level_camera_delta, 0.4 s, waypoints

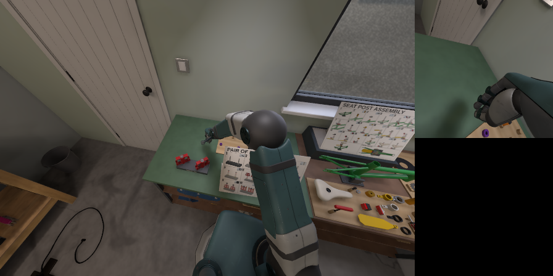R 12 719 538, 1 100 -2, -30 2 95, 0, tips 15 41 124, 24 52 125, 6 52 125. Base. Head 25 52. Camera 858, 0 79 62, 100 0 0

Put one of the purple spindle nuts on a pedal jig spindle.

R599582562500520500534t500482501i500520500m500519500 B500500500
